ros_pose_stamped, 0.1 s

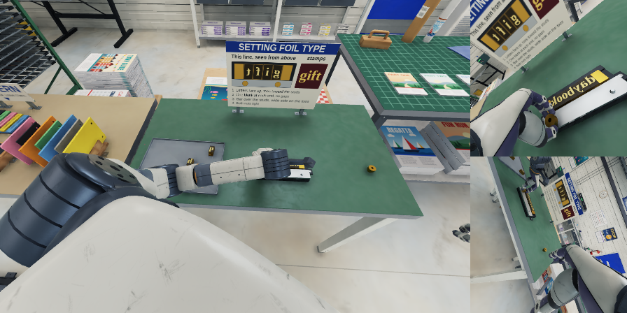R 469 -340 209, 41 -12 -91, 48 87 10, 96, tips 15 -12 123, 21 106 124, 4 106 125, -13 107 122, -28 104 102. L 477 178 52, 0 0 -100, -78 -63 0, 19, tips 15 -30 124, 24 -63 125, 7 -64 125, -10 -40 63, -21 -40 57. Base. Head 37 54. Camera 109 45 649, 47 36 -81, 60 -80 0
right_pose: {position: {x: 0.4693, y: -0.3396, z: 0.2087}, orientation: {x: 0.252, y: 0.943, z: -0.004, w: 0.217}}
right_gripper: {position: 0.0960}
right_thumb: {thumb_x: 0.0150, thumb_y: -0.0121, thumb_z: 0.1231}
right_index: {index_x: 0.0211, index_y: 0.1057, index_z: 0.1242}
right_middle: {middle_x: 0.0040, middle_y: 0.1063, middle_z: 0.1253}
right_ring: {ring_x: -0.0125, ring_y: 0.1067, ring_z: 0.1216}
right_little: {little_x: -0.0281, little_y: 0.1044, little_z: 0.1022}
left_pose: {position: {x: 0.4773, y: 0.1784, z: 0.0522}, orientation: {x: 0.902, y: -0.431, z: -0.001, w: 0.002}}
left_gripper: {position: 0.0185}
left_thumb: {thumb_x: 0.0150, thumb_y: -0.0302, thumb_z: 0.1238}
left_index: {index_x: 0.0244, index_y: -0.0632, index_z: 0.1254}
left_middle: {middle_x: 0.0067, middle_y: -0.0644, middle_z: 0.1254}
left_ring: {ring_x: -0.0101, ring_y: -0.0402, ring_z: 0.0634}
left_little: {little_x: -0.0210, little_y: -0.0397, little_z: 0.0570}
base: {forward: 0.0000, left: 0.0000, turn_left: 0.000}
head: {pan: 0.646, tilt: 0.938}

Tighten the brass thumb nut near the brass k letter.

right_pose: {position: {x: 0.4690, y: -0.3399, z: 0.2087}, orientation: {x: 0.252, y: 0.943, z: -0.004, w: 0.217}}
right_thumb: {thumb_x: 0.0149, thumb_y: -0.0120, thumb_z: 0.1231}
right_index: {index_x: 0.0211, index_y: 0.1056, index_z: 0.1242}
left_pose: {position: {x: 0.4769, y: 0.1780, z: 0.0525}, orientation: {x: 0.879, y: -0.476, z: -0.002, w: 0.002}}
left_gripper: {position: 0.0035}
left_thumb: {thumb_x: 0.0172, thumb_y: -0.0491, thumb_z: 0.1169}
left_index: {index_x: 0.0224, index_y: -0.0522, index_z: 0.1218}
left_middle: {middle_x: 0.0062, middle_y: -0.0531, middle_z: 0.1206}
left_ring: {ring_x: -0.0102, ring_y: -0.0402, ring_z: 0.0611}
left_little: {little_x: -0.0205, little_y: -0.0397, little_z: 0.0550}
head: {pan: 0.648, tilt: 0.935}
